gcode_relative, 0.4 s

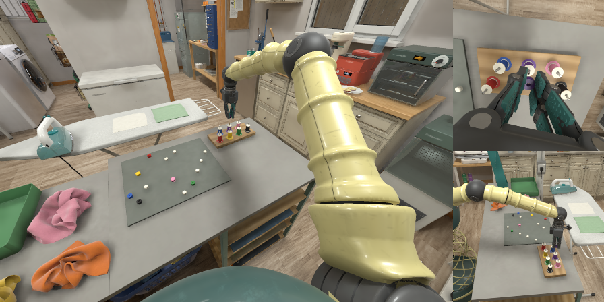R 963 -383 149, 0 0 -100, -5 -100 0, 15. Base. Camera 129 -32 626, 71 -28 -65, -37 -93 0

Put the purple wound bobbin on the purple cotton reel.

G91 G1 X1.9 Y-1.3 Z0.6 A0.0 B0.0 C0.0 S0.0
